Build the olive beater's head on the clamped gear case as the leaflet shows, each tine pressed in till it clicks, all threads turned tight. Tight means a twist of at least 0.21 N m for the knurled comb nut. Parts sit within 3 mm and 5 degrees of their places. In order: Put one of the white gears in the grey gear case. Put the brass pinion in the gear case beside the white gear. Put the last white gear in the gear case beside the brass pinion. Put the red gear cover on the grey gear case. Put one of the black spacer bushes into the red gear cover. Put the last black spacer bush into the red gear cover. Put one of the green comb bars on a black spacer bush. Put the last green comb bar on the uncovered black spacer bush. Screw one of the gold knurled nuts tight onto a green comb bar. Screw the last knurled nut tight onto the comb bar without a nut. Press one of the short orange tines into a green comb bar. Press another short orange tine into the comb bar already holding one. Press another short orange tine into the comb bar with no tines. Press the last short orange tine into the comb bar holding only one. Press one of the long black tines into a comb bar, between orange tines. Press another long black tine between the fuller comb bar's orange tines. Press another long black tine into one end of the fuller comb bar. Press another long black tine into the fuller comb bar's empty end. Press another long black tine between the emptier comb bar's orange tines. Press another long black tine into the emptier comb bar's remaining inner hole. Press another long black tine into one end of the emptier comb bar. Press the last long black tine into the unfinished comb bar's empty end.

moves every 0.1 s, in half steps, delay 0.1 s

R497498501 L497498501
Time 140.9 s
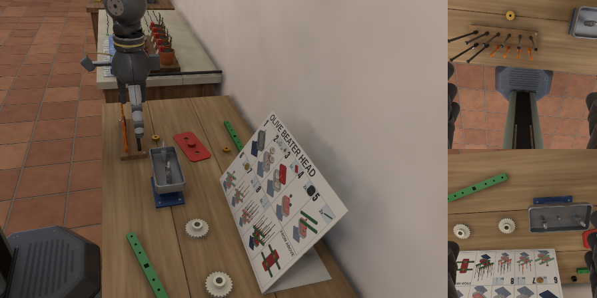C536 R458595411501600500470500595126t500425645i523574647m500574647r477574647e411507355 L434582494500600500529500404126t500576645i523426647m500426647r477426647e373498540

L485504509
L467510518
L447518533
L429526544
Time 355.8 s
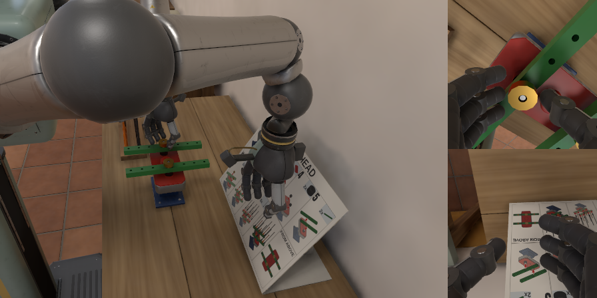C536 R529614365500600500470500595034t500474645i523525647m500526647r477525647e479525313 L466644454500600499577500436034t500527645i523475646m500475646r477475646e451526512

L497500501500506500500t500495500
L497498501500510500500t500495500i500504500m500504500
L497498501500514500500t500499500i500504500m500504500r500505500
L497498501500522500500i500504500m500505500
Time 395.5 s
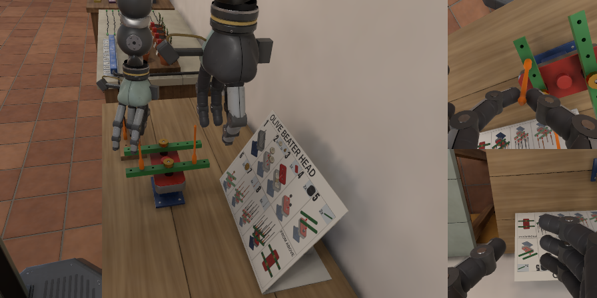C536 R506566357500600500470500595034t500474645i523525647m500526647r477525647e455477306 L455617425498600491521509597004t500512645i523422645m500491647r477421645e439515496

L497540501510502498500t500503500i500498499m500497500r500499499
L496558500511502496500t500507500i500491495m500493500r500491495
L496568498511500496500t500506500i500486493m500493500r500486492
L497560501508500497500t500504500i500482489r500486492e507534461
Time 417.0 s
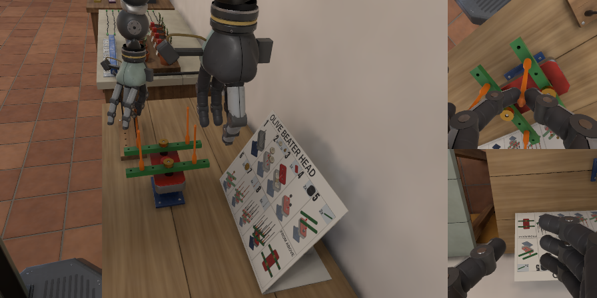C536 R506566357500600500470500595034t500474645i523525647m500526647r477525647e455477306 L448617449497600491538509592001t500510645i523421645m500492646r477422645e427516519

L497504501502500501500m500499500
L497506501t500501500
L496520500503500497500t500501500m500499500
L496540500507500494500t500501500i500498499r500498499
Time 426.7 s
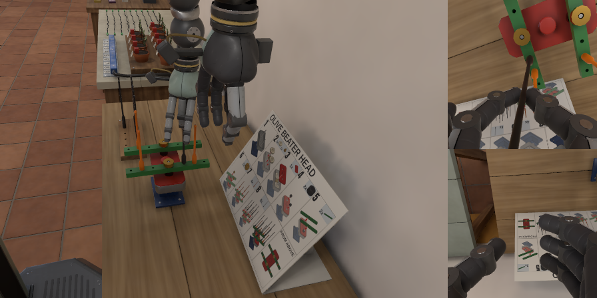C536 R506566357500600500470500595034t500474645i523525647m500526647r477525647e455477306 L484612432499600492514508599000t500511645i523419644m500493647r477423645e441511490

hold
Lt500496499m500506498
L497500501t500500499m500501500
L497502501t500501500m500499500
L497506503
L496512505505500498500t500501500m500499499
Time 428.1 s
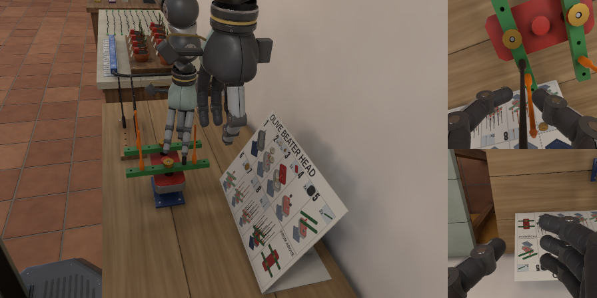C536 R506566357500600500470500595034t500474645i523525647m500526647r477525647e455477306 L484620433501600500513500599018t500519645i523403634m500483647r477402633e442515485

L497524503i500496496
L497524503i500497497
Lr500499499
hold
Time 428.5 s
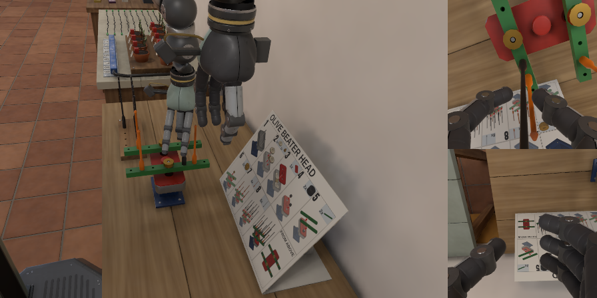C536 R505566357500600500470500595034t500474645i523525647m500526647r477525647e455477306 L483621433502600500513500599018t500519645i523399630m500483647r477398630e442516486

hold
L497500503t500501500
Re500500500 L497472503e501478494
L499436502e499454497
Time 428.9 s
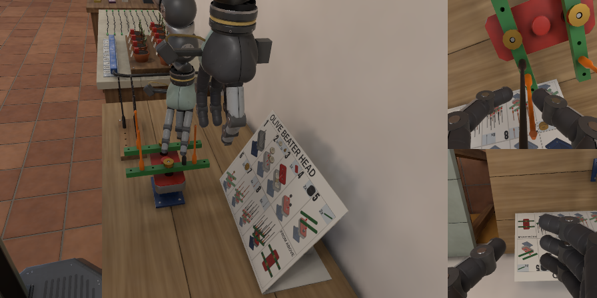C536 R506566357500600500470500595034t500474645i523525647m500526647r477525647e456477306 L483620433502600500513500599019t500519645i523398629m500483647r477398629e442515486

L496404500
L493400501
L492410503e491428496
L489428510
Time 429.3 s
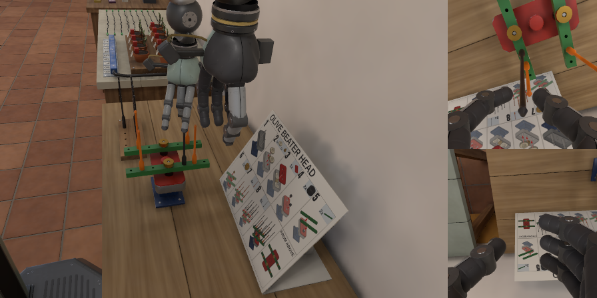C536 R506566357500600500470500595034t500474645i523525647m500526647r477525647e455477306 L483601433501600500514500599019t500520645i523398629m500483647r477398629e441504488

L484450521
L469472543
L454486562
L442500579499502502500
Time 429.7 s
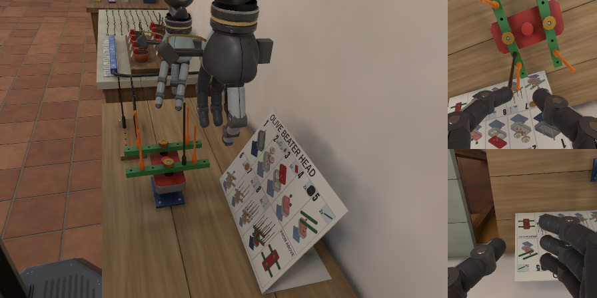C536 R506566357500600500470500595034t500474645i523525647m500526647r477525647e455477306 L479592439501600500514499599019t500520645i523398629m500483647r477398629e437494494

L434510586499506502500e460498583
L432518585497512501500e453500582
L434522582495520502500
L436530581494526504500
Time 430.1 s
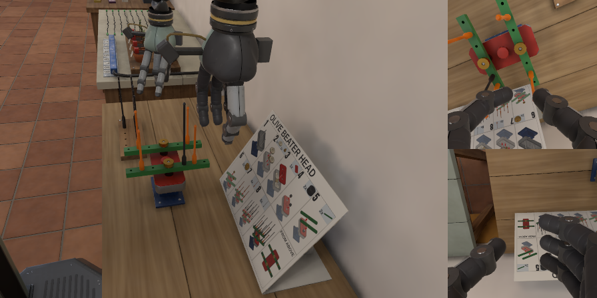C536 R506566358500600500470500595034t500474645i523525647m500526647r477525647e455477306 L465594457500600499520501598019t500520645i523398629m500483647r477398629e428493512

L436536581494530504500
L439540580494530504500
L440544578495528502500
L439548580495522502500
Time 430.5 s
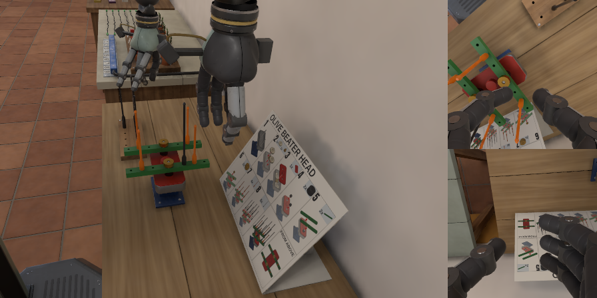C536 R506566357500600500470500595034t500474645i523525647m500526647r477525647e455477306 L452603475497600494541506591019t500520645i523398629m500483647r477398629e415497529

L443548577497516501500
L444550573
L449552569500502500500
L461556550
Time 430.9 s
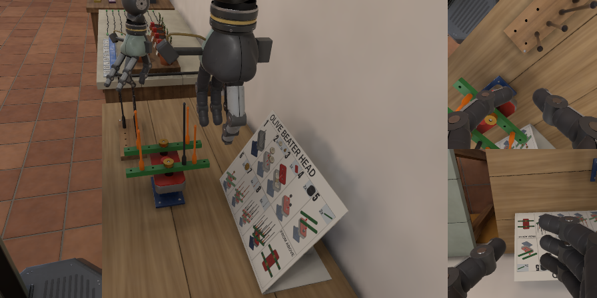C536 R506566358500600500470500595034t500474645i523525647m500526647r477525647e455477306 L440614491496600493550508586019t500520645i523398629m500483647r477398629e400504542

L476562533e475552517
Re504496506 L486576516e493566506
L496586505
L498584499
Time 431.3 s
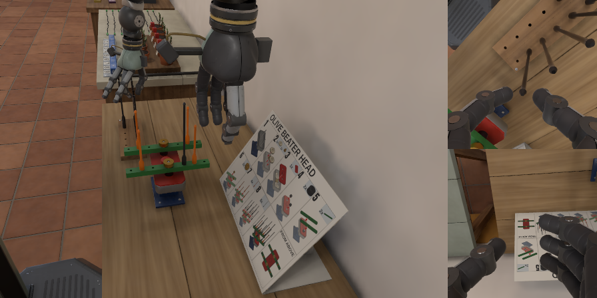C536 R506566358500600500470500595034t500474645i523525647m500526647r477525647e455477306 L436629498496600492550509586019t500520645i523398629m500483647r477398629e393515546

L498570499
L498552499
L496536498
L496518498
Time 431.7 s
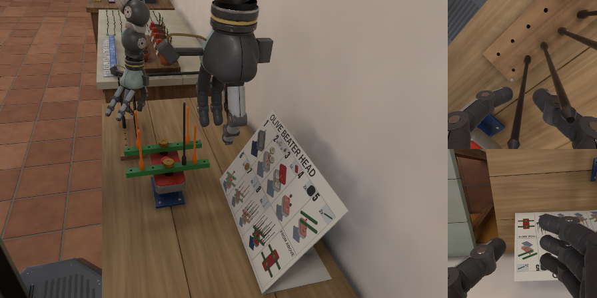C536 R506566358500600500470500595034t500474645i523525647m500526647r477525647e455477306 L436644498496600493550508586019t500520645i523398629m500483647r477398629e397524543

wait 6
L498500499
hold
hold
L498498499
Lt500498500m500502500
L500498500t500494500m500505500
Lm500505500
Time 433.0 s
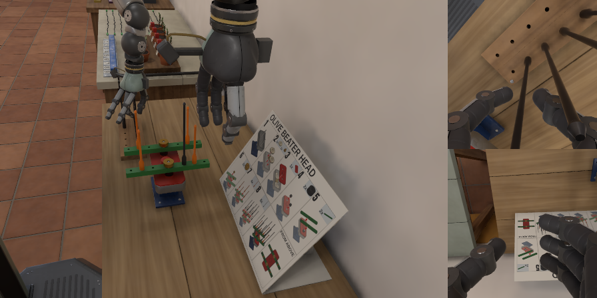C536 R506566358500600500470500595034t500474645i523525647m500526647r477525647e455477306 L436645497496600493550508586019t500520645i523398629m500483647r477398629e397526543

Lt500494500m500505500
L498498499t500494500m500505500
Lt500494500m500505500
Lt500494500m500505500
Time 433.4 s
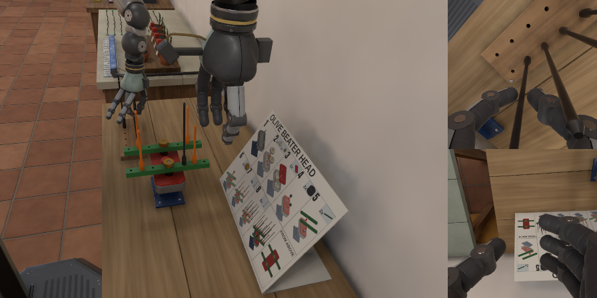C536 R506566358500600500470500595034t500474645i523525647m500526647r477525647e455477306 L437645497496600493550508586007t500513645i523398629m500488647r477398629e397526543

Lt500499499m500502499
Lt500497498i500501501m500507497r500501501
Lt500494496i500506505m500512494r500506505
Lt500492496m500512494
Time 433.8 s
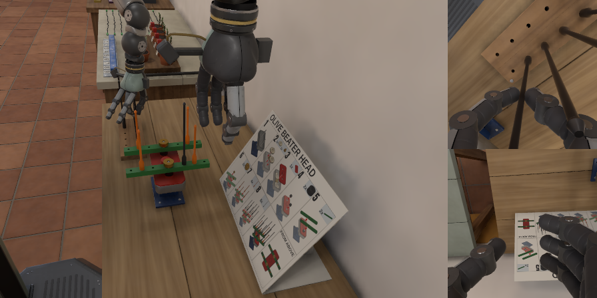C536 R506566358500600500470500595034t500474645i523525647m500526647r477525647e455477306 L437645497496600493550508586003t500511645i523398630m500491647r477398630e397526543

Li500506505r500506505
Lt500493497i500506505m500511495r500506505
Li500507505r500506505
L498496499i500507505r500507505
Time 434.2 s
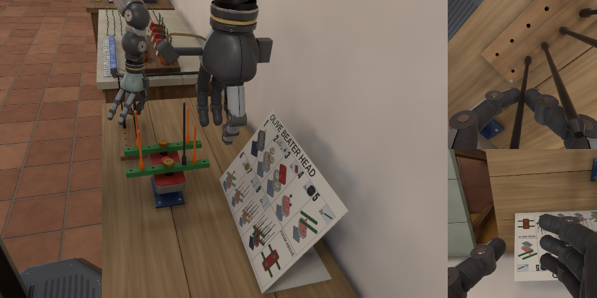C536 R506566358500600500470500595034t500474645i523525647m500526647r477525647e455477306 L437645497496600493550508586001t500510644i523405635m500491646r477405635e397526543

L498482499i500507504r500507504
L499462497i500507504r500504503
L504438486i500507504r500505503e504468502
L509420471i500507504r500505503e512460497
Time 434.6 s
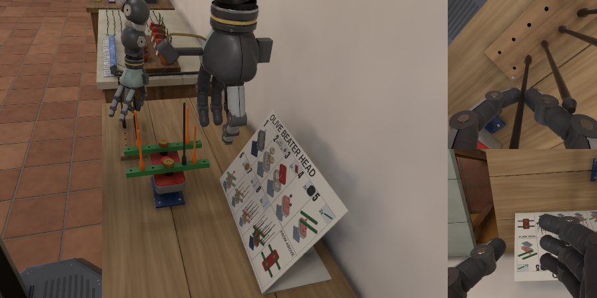C536 R506566358500600500470500595034t500474645i523525647m500526647r477525647e455477306 L437640497496600493550508586001t500510644i523414641m500491646r477411640e396524544

L516416450500496500500i500507503r500502501e525462489
L521418435500492500500r500502501e542462480
L527424427500490500500
L530426421500488500500
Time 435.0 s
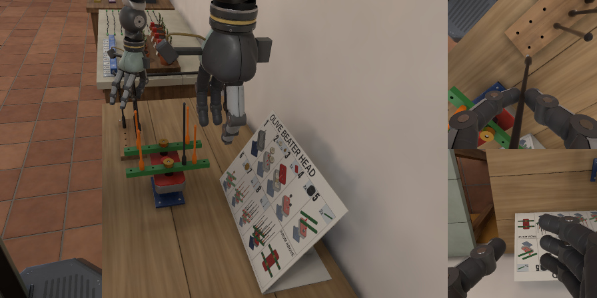C536 R506566358500600500470500595034t500474645i523525647m500526647r477525647e455477306 L441622485497600493546508588001t500510644i523421644m500491646r477415642e401515542

L531432418499486502500i500501501r500502501
L535436415500484500500
L538442412500482500500e566470442
Re505504503 L539450410500482500500e566474433
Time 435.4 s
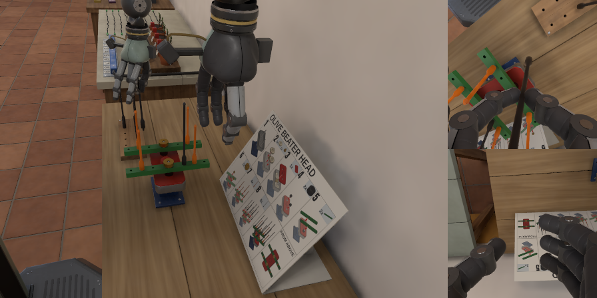C536 R506566358500600500470500595034t500474645i523525647m500526647r477525647e455477306 L448607467498600492536508593001t500510644i523422645m500491646r477417643e413509533

L539462406500484500500r500502501e566484425
L537472400500486500500e564488419
L535480400500488500500e560474409
L533492401498490499500e553478403
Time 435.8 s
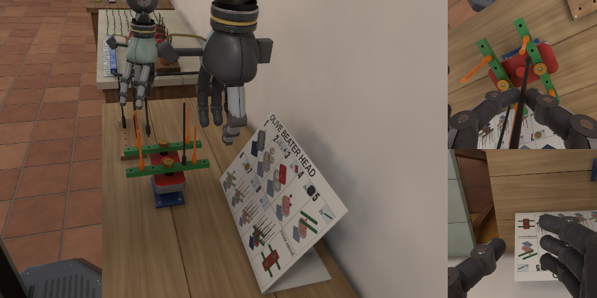C536 R506566357500600500470500595034t500474645i523525647m500526647r477525647e455477306 L457600446498600492525508597001t500510644i523422645m500491646r477418644e427504517

L525506412
L518516431
L510524459
L504526482
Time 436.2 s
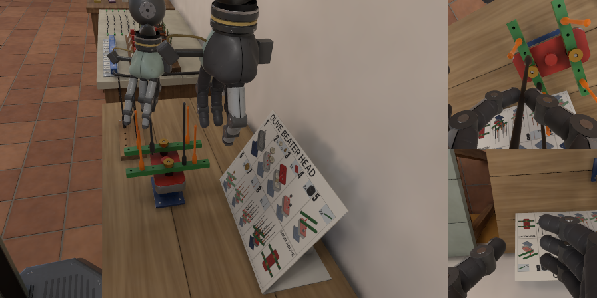C536 R506566357500600500470500595034t500474645i523525647m500526647r477525647e455478306 L463602428498600492522508597001t500510644i523422645m500491646r477419644e437503499

L500518496
hold
hold
hold
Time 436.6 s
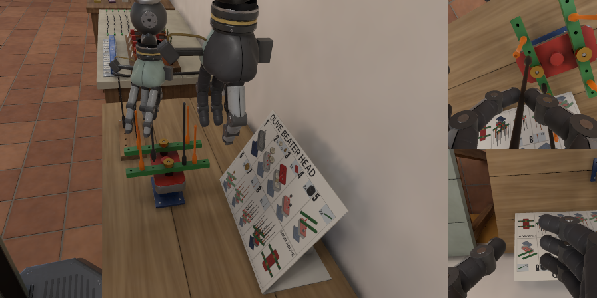C536 R506566358500600500470500595034t500474645i523525647m500526647r477525647e455478306 L463605426499600492522509597001t500510644i523422645m500491646r477419644e439506496

hold
hold
L497498503
L496498505
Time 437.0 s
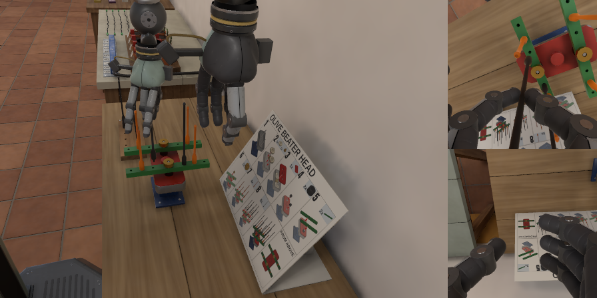C536 R506566357500600500470500595034t500474645i523525647m500526647r477525647e455478306 L463605426499600491522509597001t500510644i523422645m500491646r477419644e439506496

hold
hold
hold
L493508501
L490518502
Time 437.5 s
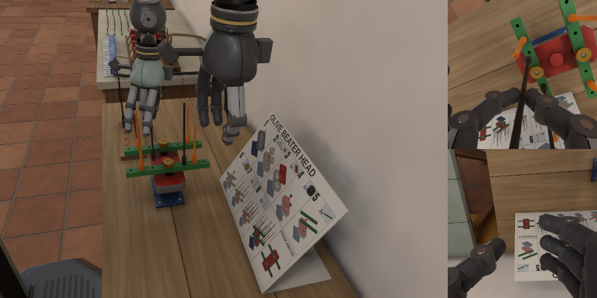C536 R506566357500600500470500595034t500474645i523525647m500526647r477525647e455478306 L463605426499600491522509597001t500510644i523422645m500491646r477419644e439506496

L492522503
L497518501
L497516501
L496512500
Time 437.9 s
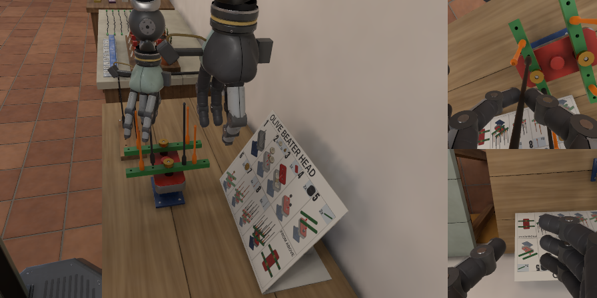C536 R506566357500600500470500595034t500474645i523525647m500526647r477525647e455478306 L462609427499600491522509597001t500510644i523422645m500491646r477419644e439509496

L496510500
L497510503
L497508503
hold
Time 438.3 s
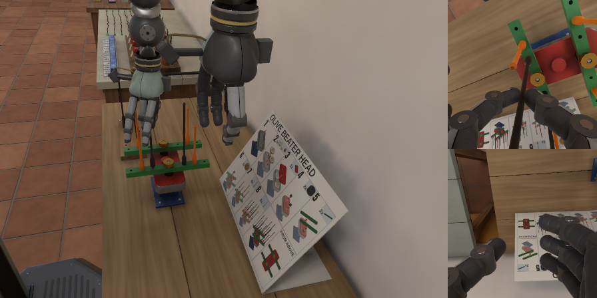C536 R506566357500600500470500595034t500474645i523525647m500526647r477525647e455478306 L462612426499600491522509597001t500510644i523422645m500491646r477419644e439511496

hold
hold
L497500501t500496499m500506498
Lt500499500m500501500
L497502501t500501500m500499500
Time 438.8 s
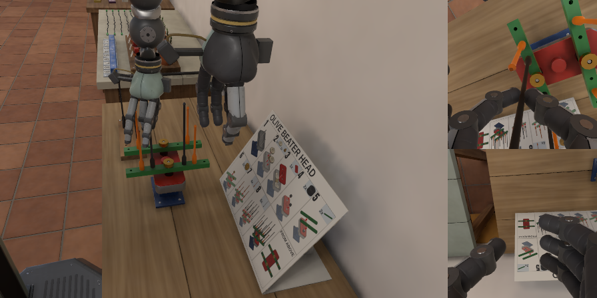C536 R506566357500600500470500595034t500474645i523525647m500526647r477525647e455478306 L462613427499600491522509597002t500511645i523422645m500491646r477419644e439511496

L497504501503500499500
L497512501507500499500t500501499m500499499
L497518501512500499500t500502500
L498520499512500497500t500506500i500498499m500495500r500499499
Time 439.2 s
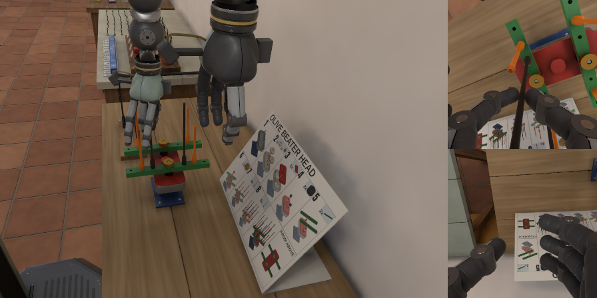C536 R506566358500600500470500595034t500474645i523525647m500526647r477525647e455478306 L462615427499600494522506597005t500512645i523422645m500489646r477419644e440512494

L498520499508500497500t500507500i500487493m500494500r500489493
L497518501504500500500i500483490r500487492
L497516503t500503500i500483489r500485490
L497518503i500487491r500488491
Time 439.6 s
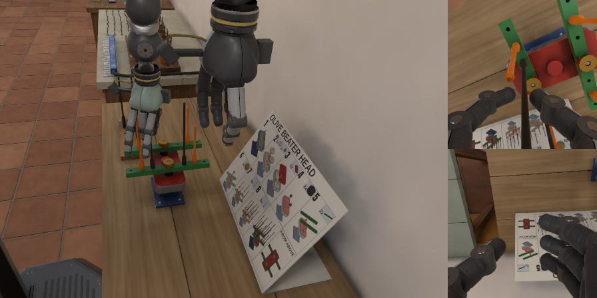C536 R506566357500600500470500595034t500474645i523525647m500526647r477525647e455478306 L463619426500600500522500598015t500517645i523413641m500485646r477411640e442514488

L497520503i500490493r500491493e502506492
L494524504r500494495e502508492
L497526503500500500500i500497497e499516497
hold
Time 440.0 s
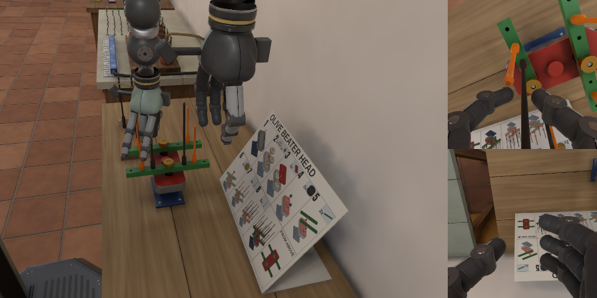C536 R505566357500600500470500595034t500474645i523525647m500526647r477525647e456477306 L462621426501600500522499598017t500518645i523399631m500483646r477399630e442514488

Li500497497r500499499
hold
hold
L496502505t500501500m500499500
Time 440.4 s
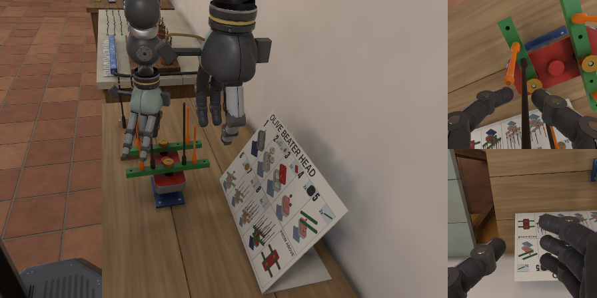C536 R506566357500600500470500595034t500474645i523525647m500526647r477525647e456477306 L463621426501600500522500598017t500518645i523400632m500483646r477398629e442514488

L496474505
L497436503
L497402501e493434510
L494396499e490412502
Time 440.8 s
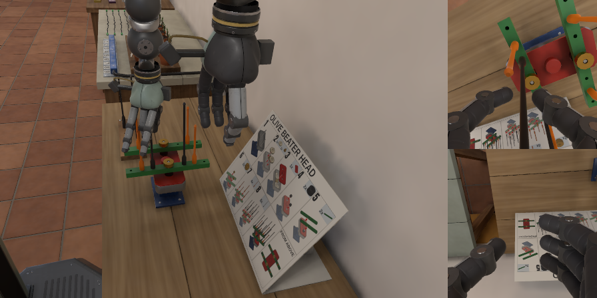C536 R507567357500600500470500595034t500474645i523525647m500526647r477525647e455478306 L463615427500600501522499598019t500519645i523400631m500483646r477398629e441510489

L492408503e487418500
L489428515
L486450531
L478472558499502502500
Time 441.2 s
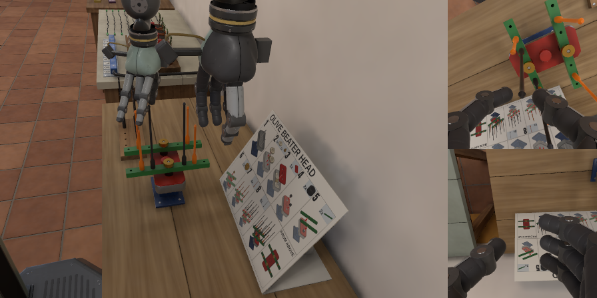C536 R505566357500600500470500595034t500474645i523525647m500526647r477525647e455478306 L462595427501600501522499598019t500519645i523400631m500483646r477398629e438494491

L469488582497506501500
L460500596497510501500
L458508602497514503500e449500591
L458518602497516503500e444506589
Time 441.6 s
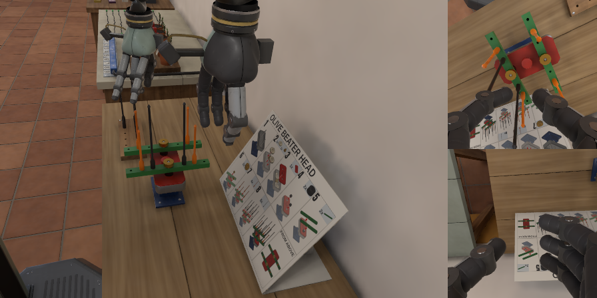C536 R506566358500600500470500595034t500474645i523525647m500526647r477525647e455477306 L456592444500600499526501597019t500519645i523400631m500483646r477398629e430492508

L459526598497514503500e439514584
L461534599497516503500e435520580
L466536597495516502500e432536576
L465540596495514502500
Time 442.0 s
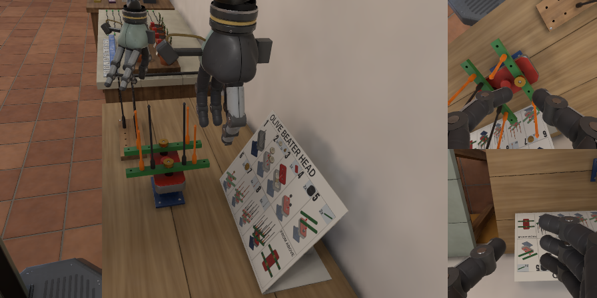C536 R506566357500600500470500595034t500474645i523525647m500526647r477525647e455478306 L448597465498600496537504593019t500519645i523400631m500483646r477398629e417494527

L462544597497514501500
L463544595497512501500
L464544592497510501500
L465548590
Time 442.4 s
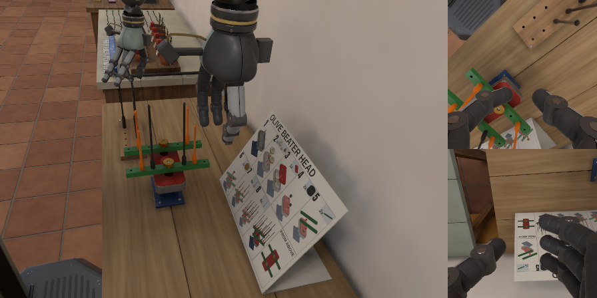C536 R506566358500600500470500595034t500474645i523525647m500526647r477525647e455477306 L441606486496600493547508588019t500519645i523400631m500483646r477398629e400502541

L469552582500504500500
L474556565e455544521
L483562547e474548512
L489576524
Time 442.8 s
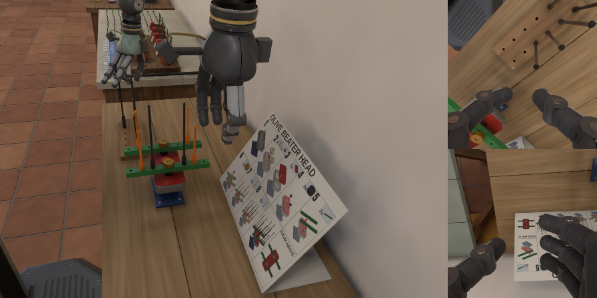C536 R506566358500600500470500595034t500474645i523525647m500526647r477525647e455478306 L435618504496600492550509586019t500519645i523400631m500483646r477398629e386510548

L496586505
L496586498
L498574499e516554490
L498556499501500498500
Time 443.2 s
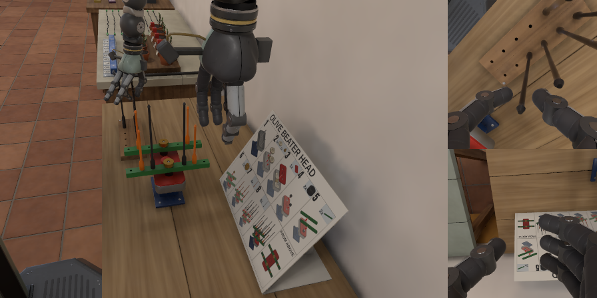C536 R506566358500600500470500595034t500474645i523525647m500526647r477525647e456477306 L433636507495600492550509586019t500519645i523400631m500483646r477398629e388520548

L496540498
L498518499
hold
hold
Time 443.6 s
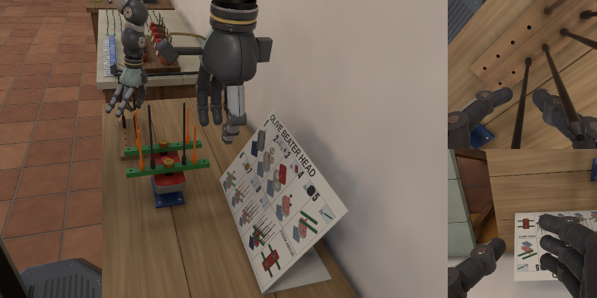C536 R506566358500600500470500595034t500474645i523525647m500526647r477525647e455478306 L433646507496600493550509586019t500519645i523400631m500483646r477398629e390526546

hold
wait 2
L499498497
hold
hold
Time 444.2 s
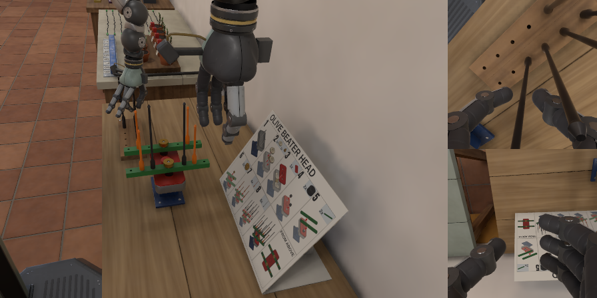C536 R506566358500600500470500595034t500474645i523525647m500526647r477525647e455478306 L434645507496600493550508586019t500519645i523400631m500483646r477398629e389526546

hold
Lt500497500i500498498m500502500
L500498500t500496500m500504500
Lt500496500
Lt500496500m500504500
L497498501t500496500m500504500
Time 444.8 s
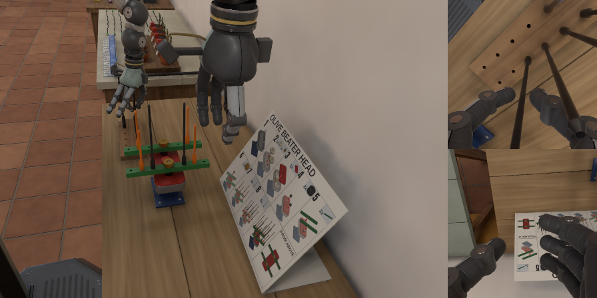C536 R506566358500600500470500595034t500474645i523525647m500526647r477525647e455478306 L434645507496600493550508586013t500516645i523400632m500486646r477398629e390526546

Lt500496500m500504500
Lt500496500m500504500
Lt500496500m500504500
Lt500496500m500504500
Lt500499499m500503499
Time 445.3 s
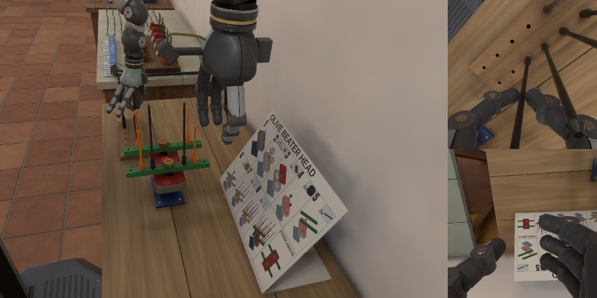C536 R506566358500600500470500595034t500474645i523525647m500526647r477525647e455478306 L434645507496600493550508586004t500511645i523400632m500490647r477398629e390526546

Lt500496498i500499499m500508496r500504503
Lt500494497i500503503m500511495r500506505
Li500506505r500506505
Lt500493497i500507505r500506505
Li500506505r500506505
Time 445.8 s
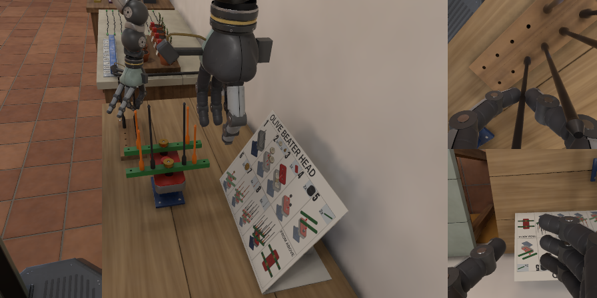C536 R506566358500600500470500595034t500474645i523525647m500526647r477525647e455478306 L434645507496600493550508586002t500511645i523403634m500492646r477402633e390526546

Li500505503r500507505
L498490499i500506504r500507504
L498476499r500507504
L503458495i500506503r500507504
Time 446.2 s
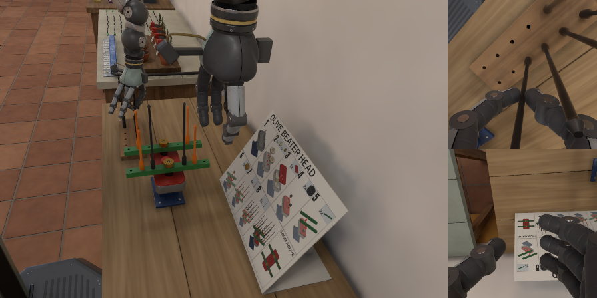C536 R506566358500600500470500595034t500474645i523525647m500526647r477525647e455478306 L434645507496600493550508586002t500511644i523410639m500491646r477410639e389526546

L509440486i500503502r500507504
L520428472500498500500i500502501r500507504
L533426451500496500500i500503501r500506503
L544432439502494501500i500502501r500505502
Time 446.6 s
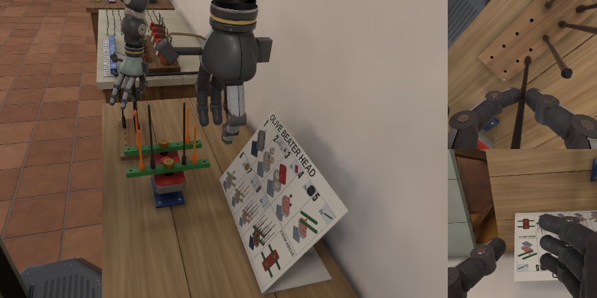C536 R506566358500600500470500595034t500474645i523525647m500526647r477525647e455478306 L436633504496600492549508587002t500511644i523415642m500491646r477418643e389521547

L551434433502492501500e564470470
L551436433500490500500i500503501e566466467
L550436435500488500500e561472464
L549436437500488500500e559472463
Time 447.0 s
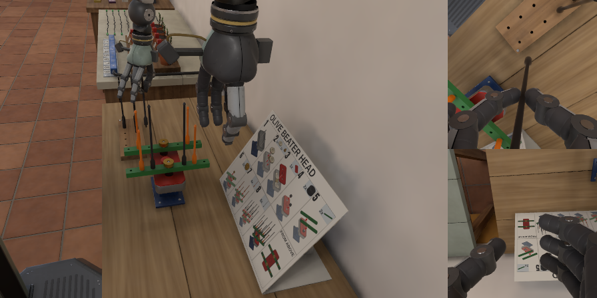C536 R506566358500600500470500595034t500474645i523525647m500526647r477525647e455477306 L447618490497600493544508589002t500511644i523418643m500491646r477423645e401515542

L549438437500486500500i500503501e559468457
L553436437500486500500e561452449
L553438438500486500500e556454444
L555440437498486499500e552454440
